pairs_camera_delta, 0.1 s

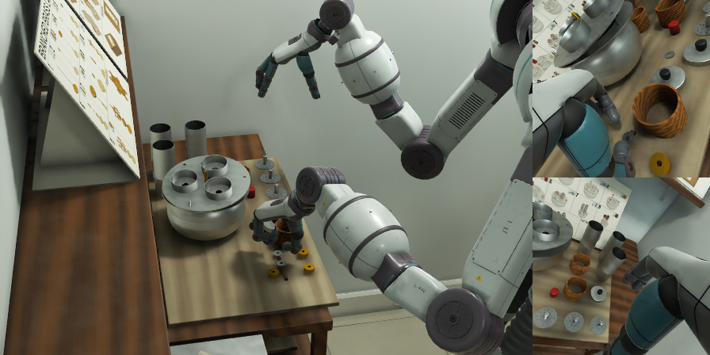R 60 -227 2128, -1 85 52, -99 -7 10, 119, tips 21 -14 152, 30 130 154, 6 130 155. L 24 167 1908, -1 85 52, 88 25 -40, 18, tips 24 -31 133, 25 -85 135, 9 -54 93. Base. Camera 1174, 1 -85 -52

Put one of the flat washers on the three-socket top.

R: position x=+0 y=+0 z=+0 | L: position x=+0 y=+14 z=+8 grip=+1 thumb thumb_x=+0 thumb_y=+0 thumb_z=+0 index index_x=+0 index_y=+0 index_z=+0 middle middle_x=-1 middle_y=+0 middle_z=+0 | base forward=+0 left=+0 turn_left=+0.0
